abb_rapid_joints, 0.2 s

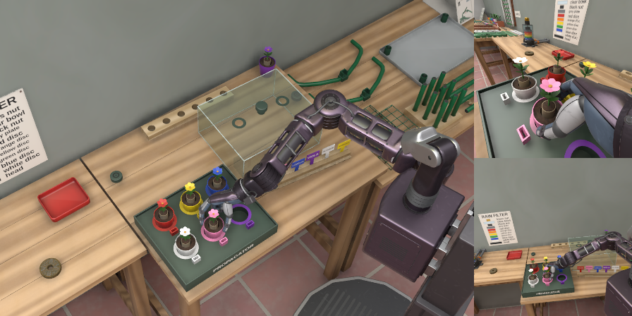R joints 94 7 -103 96 -131 44 -69, 485 211 62, -13 56 -82, 97 22 0, 50, tips 13 6 105, 20 69 106, 5 68 105, -8 35 48, -18 35 44. Torso joints 515. Base. Camera -35 899 1511, 33 -50 -80, -81 -59 3
MoveAbsJ [93.6,7.2,-103.1,96.4,-130.9,43.6,-69.2], vmax, fine, tool0;
g_MoveTo 50.2;
Set_thumb [12.7,5.9,104.8];
Set_index [19.9,68.9,105.5];
Set_middle [5.4,68.4,105.4];
Set_ring [-8.2,35.5,48.1];
Set_little [-18.3,34.8,43.5];
Set_torso [515.3];
Set_base [0.0,0.0,0.0];

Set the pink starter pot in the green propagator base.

g_MoveTo 47.2;
Set_thumb [12.7,6.4,104.8];
Set_ring [-8.3,35.6,48.0];
Set_little [-18.1,34.9,43.5];
